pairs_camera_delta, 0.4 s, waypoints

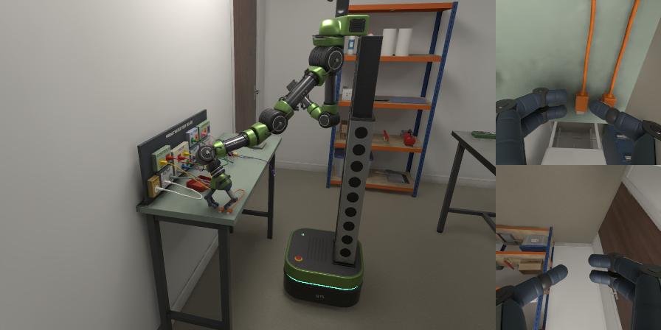R 380 -400 2307, 3 51 86, -100 -2 4, 26, tips 0 -22 129, 12 21 130, -12 21 131. L -114 182 1349, -3 96 27, 95 11 -28, 26, tips 0 22 130, 12 -21 130, -12 -21 130. Base. Camera 1544, 0 -93 -37

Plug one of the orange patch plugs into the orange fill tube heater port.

R: position x=+0 y=+0 z=+0 rotation rx=+0.0 ry=+0.0 rz=+0.0 grip=+1 thumb thumb_x=+0 thumb_y=+0 thumb_z=+0 index index_x=+0 index_y=+0 index_z=+0 middle middle_x=+0 middle_y=+0 middle_z=+0 | L: position x=+5 y=+13 z=+3 rotation rx=-0.1 ry=-0.1 rz=+0.1 grip=+1 thumb thumb_x=+0 thumb_y=+0 thumb_z=+0 index index_x=+0 index_y=+0 index_z=+0 middle middle_x=+0 middle_y=+0 middle_z=+0 | base forward=+0 left=+0 turn_left=+0.0
